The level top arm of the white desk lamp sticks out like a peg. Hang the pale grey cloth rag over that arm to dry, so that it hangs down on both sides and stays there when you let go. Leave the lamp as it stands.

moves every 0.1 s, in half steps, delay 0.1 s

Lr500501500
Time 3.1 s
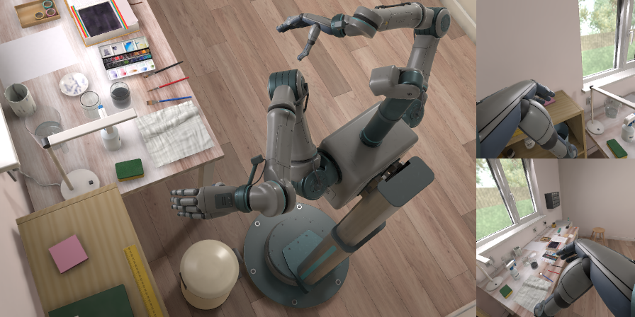C564 R565783478438571465448497586093t515490622i521603619m504605623r487605619l472601598e681785509 L500784360458581542589529534093t515510622i521397619m504395623r487394619l472398598e557768428

L498508507499506502500
L494522521494514508500t500499500i500501500m500501500r500501500l500501500
L486540538490524516500t500496501i500502501r500501500l500501501
L481554554486534523500t500491502i500504502m500503501r500502500l500502501
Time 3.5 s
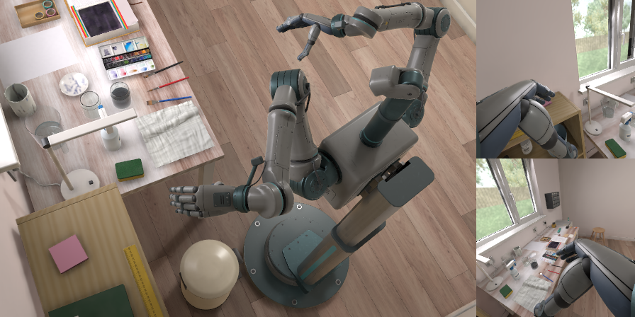C564 R565783478438571465448497586093t515490622i521603619m504605623r487605619l472601598e681785509 L499787363457580542590534527093t515510622i521397619m504395623r487396619l472399599e559768428

L479564563483542526500t500497500i500501500m500501500
L478568565483544528500t500494501i500502501m500502501r500503500l500502501
L477570563483544528500t500502499m500500499r500502500
L475570564481544529500t500496500i500504501m500502500r500502500l500501501
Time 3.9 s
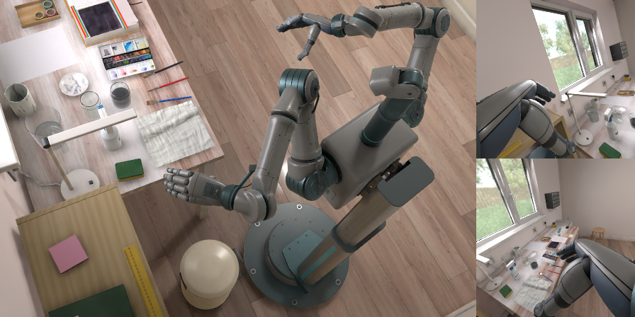C564 R565783478438571465448497586093t515490622i521603619m504605623r487605619l472601598e681785509 L494801377456577547584553493090t515503623i521400620m504397623r488398620l472401600e565766428

L476570566481544527500t500502499i500501500m500499499
L476572566483546526500t500495500i500503501m500501500r500502500l500502501e480474446
L480570565483546526500t500501500i500499500e469476438
L482568566481546529500t500496500i500501500m500502500r500503500l500502501e458488450
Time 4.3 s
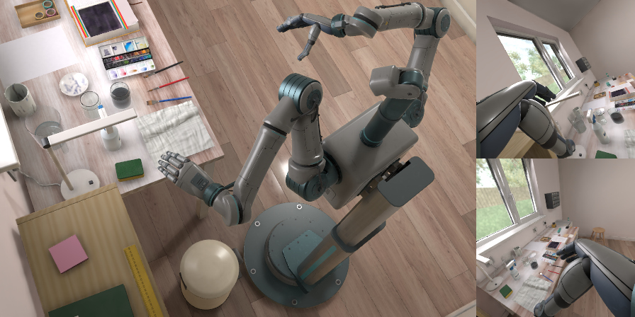C564 R565783478438571465448497586093t515490622i521603619m504605623r487605619l472601598e681785509 L489817392457574551563565459087t515502623i521402621m504398623r488401620l472403601e564760418

L488568566481546529500t500500499i500501500m500505500e450500459
L491570567483546528500t500497500m500501500r500503500l500502501e451502454
L497572568483542526500t500500499m500505500
L501572566481538527500i500503501m500501500r500501500l500499500
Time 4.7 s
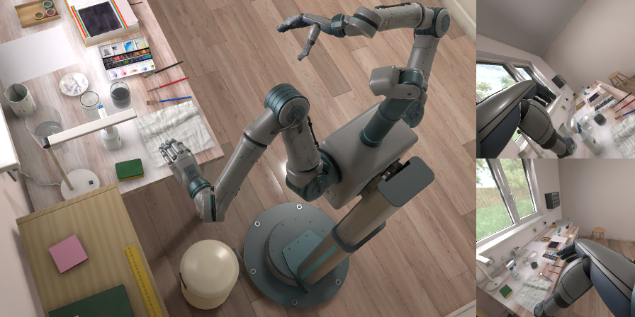C564 R565783478438571465448497586093t515490622i521603619m504605623r487605619l472601598e681785509 L487832407459572556530568433083t515500622i521403621m504401623r488404620l472404602e555758408

L509574571479530527500t500499500m500505500r500502500l500502501
L517582578479524527500t500499500i500504501m500501500r500501500l500499500
L525584582479518527500t500501501i500504501m500498500r500503500l500503501
L530584581477516528500t500495501i500507501m500499500r500504500l500504501
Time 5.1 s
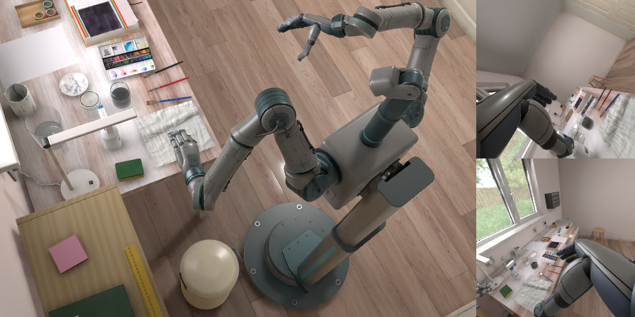C564 R565783478438571465448497586093t515490622i521603619m504605623r487605619l472601598e681785509 L489849423456572554501560420079t515499622i521407622m504405623r488405620l472405602e547761407

L536584579477516528500t500499500i500503501m500501500e492530559
L542582579478516525500t500493500i500505501m500504500r500504500l500503501
L544582579478516525500t500498499i500499500m500505500r500502500l500497499
L544584579477516528500t500497500i500501500m500505500r500503500l500501501
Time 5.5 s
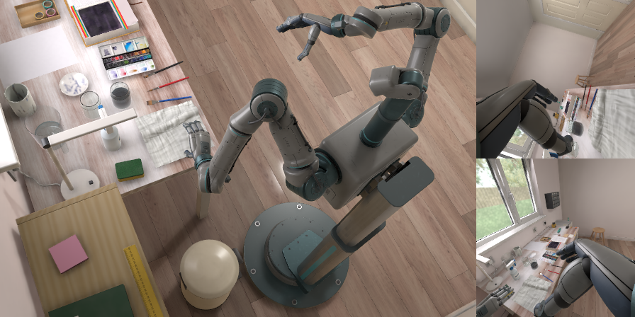C564 R565783478438571465448497586093t515490622i521603619m504605623r487605619l472601598e681785508 L497867440448570548480544413072t515496622i521412623m504405623r488410620l472409603e545768418

L538582570479516527500t500498500m500505500l500502501
L530584560480516525500t500497500i500502500m500505500r500502500l500505502
L518578547482514522500t499500500i500501500m500501500
L508570535484512517500t500495500i500504501m500501500r500502500
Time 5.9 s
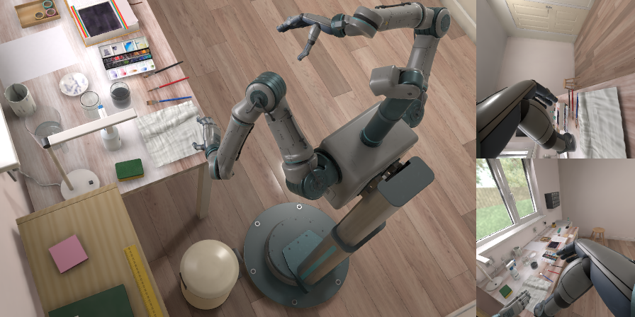C564 R565783478438571465448497586093t515490622i521603619m504605623r487605619l472601598e681785508 L504886455439566544462524411066t515493622i521413623m504411623r488412620l472411604e545778431

L501564523486510517500t500498500i500501500m500503500
L494562516488510516500t500497500i500503500m500502500l500501500
L493556512489508514500i500500499m500503500
L492546509490506509500t500497500i500499500m500501500
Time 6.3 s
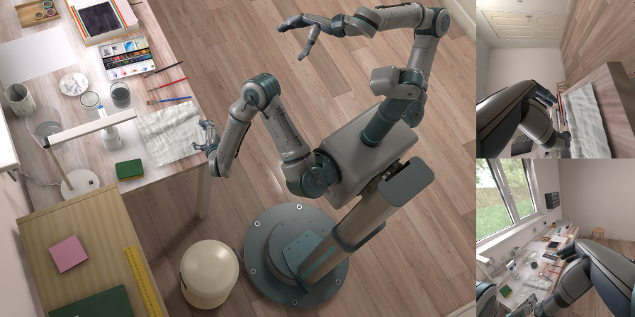C564 R565783478438571465448497586093t515490622i521603619m504605623r487605619l472601598e681785509 L504900460435563543453510412061t515490622i521416623m504413623r488414620l472413605e543790438

L495530506493504506500t500501500
Lt500501500m500501500l500502501
Li500501500
Li500500499
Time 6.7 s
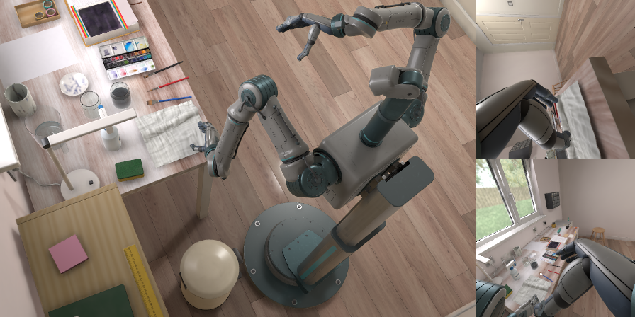C564 R565783478438571465448497586093t515490622i521603619m504605623r487605619l472601598e681785509 L503905461433561542450505413061t515490622i521414623m504414623r488414620l472414605e542796441

Ll500499500
L498508501i500500499
L495518504i500500501
L493526506
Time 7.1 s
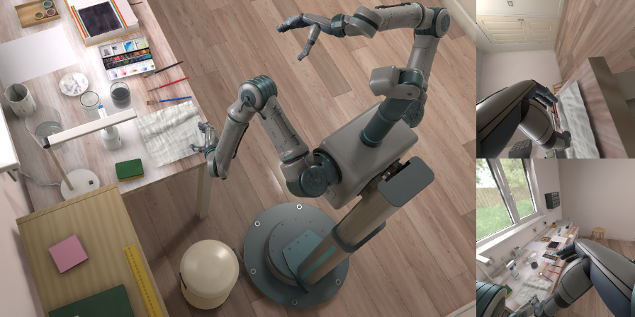C564 R565783478438571465448497586093t515490622i521603619m504605623r487605619l472601598e681785509 L503906461433562542451505413061t515490622i521415622m504415623r488414620l472414605e542796441

L493530506
L497528503
L498520501
L498516501
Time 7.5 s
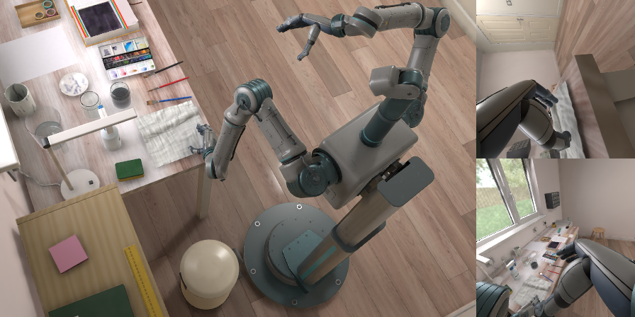C564 R565783478438571465448497586093t515490622i521603619m504605623r487605619l472601598e681785509 L502912462433562542451505413061t515490622i521415623m504415623r488414620l472414605e540802442

L500514500
L500510500
hold
hold
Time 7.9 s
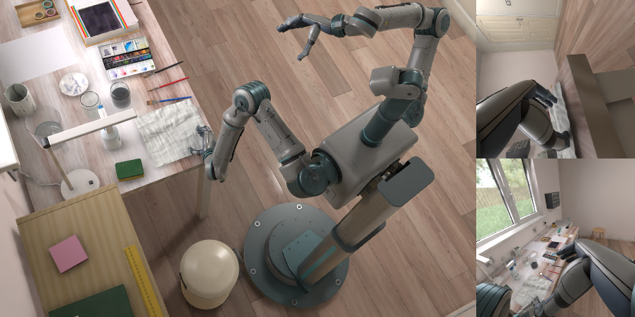C564 R565783478438571465448497586093t515490622i521603619m504605623r487605619l472601598e681785509 L502915462433562542451505413061t515490622i521415623m504415623r488414620l472414605e539804442

L500502500
L500506500
L500510500i500500499
Li501500499
L500506500498502501500t502500500i501500499
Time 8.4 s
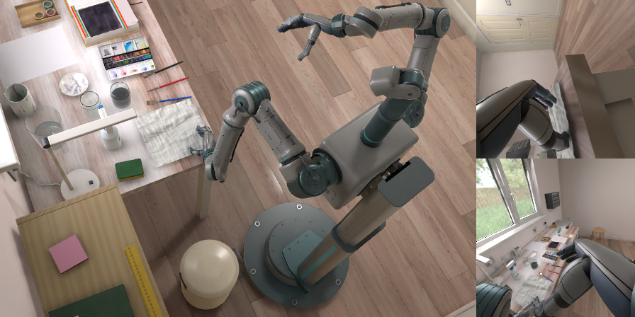C564 R565783478438571465448497586093t515490622i521603619m504605623r487605619l472601598e681785509 L502915462433561542451506413061t513490622i520415623m504415623r488414620l472414605e538805442

L499506502t502498500i501497500r500505500l500503501
Lt502493499i501500500m500502500
L500506500t502489499i501503501m500504500l500504501
L499506498501500498500t502487499i501505501
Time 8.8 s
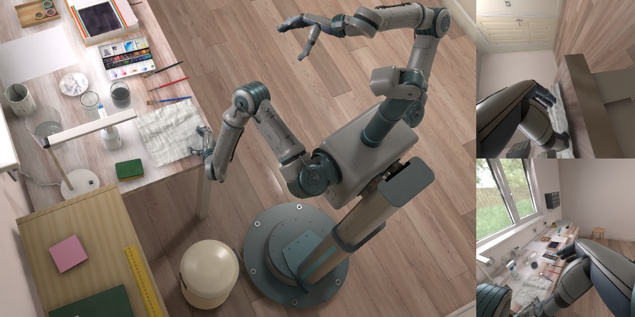C564 R565783478438571465448497586093t515490622i521603619m504605623r487605619l472601598e681785509 L502915462433561542450505413060t513489622i519414623m504415623r488417620l472416606e539805442

L497506497t502490499m500503499
L496506493501500498500r500501500
L496508493503500497500t502496499i501504500m500502499
L496508493505500496500t502497500i501504500r500502500l500501500
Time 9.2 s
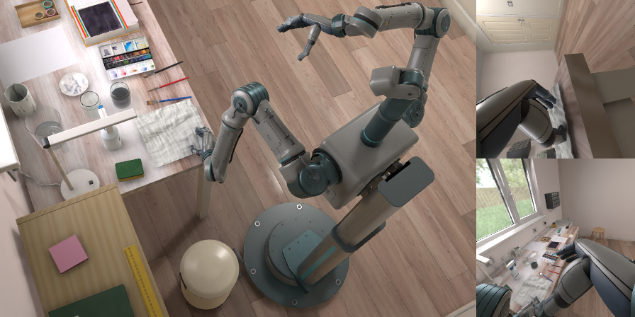C564 R565783478438571465448497586093t515490622i521603619m504605623r487605619l472601598e681785509 L501915462434561543450507414045t513477621i519416623m504419622r488419620l472418606e537806441

L495508491505500496500t503498500m500502500
L495508491505500496500t503498500i501505500m500502500r500503500l500502501
L496506493t504497500i501507500m500504500r500505500l500504501
L496506493501500498500m500504500l500504501
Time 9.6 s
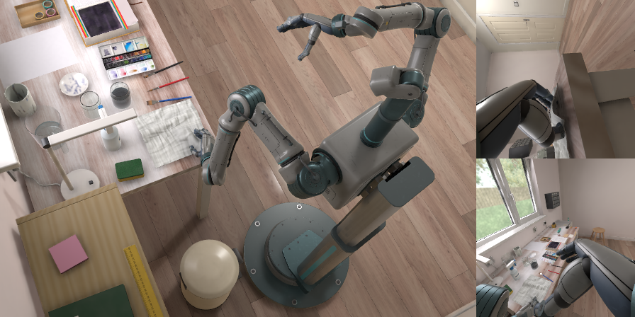C564 R565783478438571465448497586093t515490622i521603619m504605623r487605619l472601598e681785509 L501916460435561546451513414038t512472619i520418623m504421622r488421620l472419606e535808440

L496506493t504498500i501506499m500504500r500504500l500504501
L496506493t504498500i501506499m500504500r500503500l500504501
L496506493t504497500i501507499m500504500r500504500l500504500
L498504492m500504500r500504500l500504500
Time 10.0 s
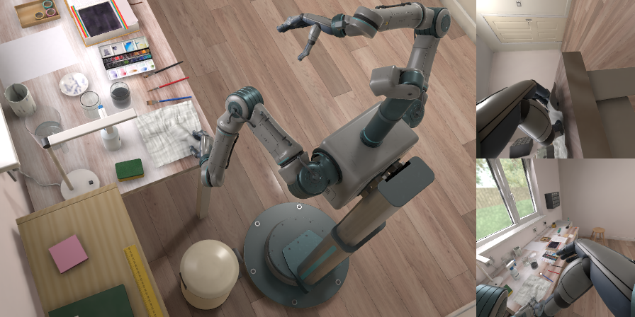C564 R565783478438571465448497586093t515490622i521603619m504605623r487605619l472601598e681785509 L500916459436561547451514414029t513468619i520423623m504426622r488426620l473424607e534809439

L498504492t503498501i501507500m500504500r500504500l500504500
L496504493r500503500
L496504493t502499500i501506500m500503500r500503500l500503500
L496506493t502498500i501507499m500503500r499503500l500503500
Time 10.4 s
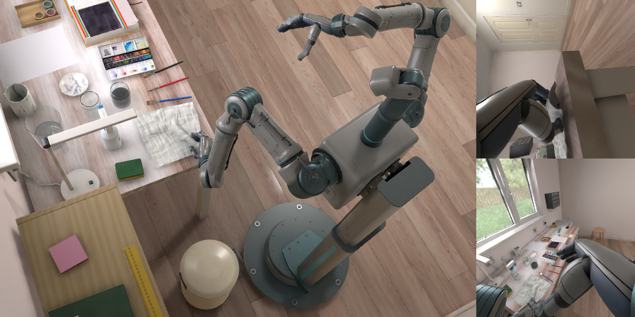C564 R565783478438571465448497586093t515490622i521603619m504605623r487605619l472601598e681785509 L499916458436561547451514414021t514464619i520427623m504431622r488430620l473429608e533809439

L496506493m500503500r499503500l500503500
L495504491i501507499r500503500
L495504491t501499500m500502500l500502500
L496504493t501499500i501506500
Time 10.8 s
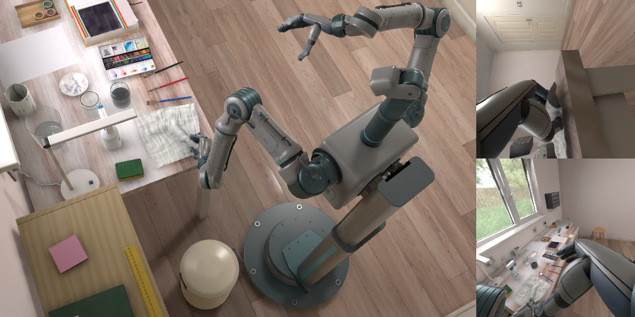C564 R565783478438571465448497586093t515490622i521603619m504605623r487605619l472601598e681785509 L499916457436561547451514414015t515461618i520429622m504434622r487434620l473432608e533809438

L496504493r500501500l500502500
Lt501499500i501506499m500502500r500502500
L498506494t501498500i501507499l500502500
L498506494m500502500r500502500l500502500
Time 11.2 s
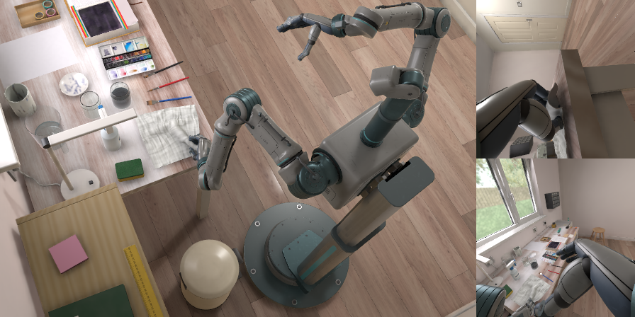C564 R565783478438571465448497586093t515490622i521603619m504605623r487605619l472601598e681785509 L498916456436561547451514414013t515461618i520431623m504435622r488436620l473434608e532809438

L499504496
L499502496t500499500i501507499m500502500r500501500
L499498498t500498500r500501500l500501500
L499488498r500502500l500501500
